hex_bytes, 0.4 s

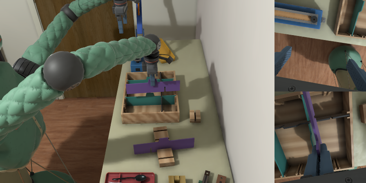R 11 804 1092, 0 100 0, 1 0 -100, 3. L -128 658 1427, 0 100 0, -14 0 -99, 110. Camera 977, -5 61 79, 100 8 0

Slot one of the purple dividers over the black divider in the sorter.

78C3D988780D804869FF5802801800800800801000
